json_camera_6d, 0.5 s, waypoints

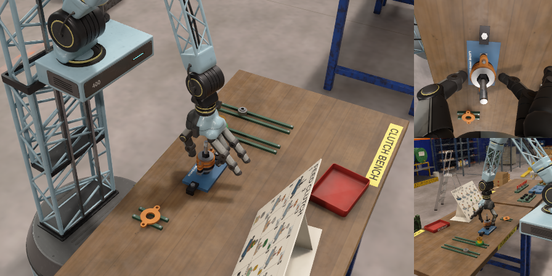R -5 55 1752, 0 77 64, 88 30 -36, 69, tips 0 -47 176, 30 124 157, 0 45 178, -30 125 157. Base. Camera 1256, 1 -76 -65
{"arm": {"position": [-0.005, 0.055, 1.752], "rotation": [0.471, -0.568, 0.675, 0.882, 0.301, -0.362], "gripper": 0.069, "thumb": [0.000, -0.047, 0.176], "index": [0.030, 0.124, 0.157], "middle": [0.000, 0.045, 0.178], "ring": [-0.030, 0.125, 0.157]}, "base": [0.000, 0.000, 0.000]}

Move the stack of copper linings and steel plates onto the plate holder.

{"arm": {"position": [-0.005, 0.063, 1.760], "rotation": [0.471, -0.566, 0.677, 0.882, 0.298, -0.365], "gripper": 0.069, "thumb": [0.000, -0.047, 0.176], "index": [0.030, 0.124, 0.157], "middle": [0.000, 0.045, 0.178], "ring": [-0.030, 0.125, 0.157]}, "base": [0.000, 0.000, 0.000]}
